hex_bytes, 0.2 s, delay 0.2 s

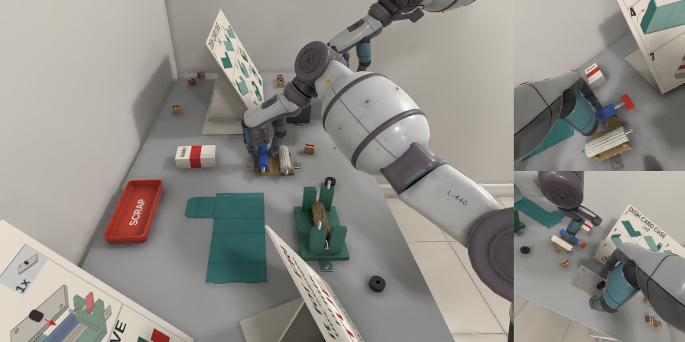R 231 330 793, 0 100 0, -100 0 0, 32, tips 22 22 153, 22 92 154, 9 56 78. L 13 441 624, 1 100 0, 100 -1 4, 9, tips 22 -38 153, 24 -78 155, 9 -56 79. Camera 482, 0 63 78, 100 1 0

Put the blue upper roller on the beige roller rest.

800801800800800800DC08008008008008008008008008008007FF800800800800FFF800800800800800800800800800
